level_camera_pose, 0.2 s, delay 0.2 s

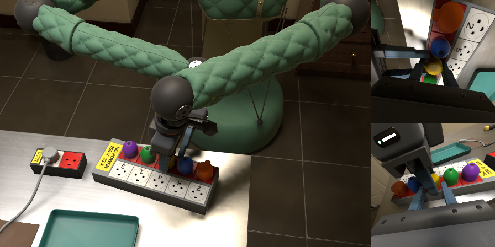R -50 782 593, -31 36 -88, -94 0 34, 41. L -58 780 568, -11 99 3, -34 -1 -94, 42. Camera 836, -2 76 65, 100 2 0
R487696398469536412406500534041 L485695392489599503466499406042

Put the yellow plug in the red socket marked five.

R487697399469537413406500533040 L485694392490599504466501406057
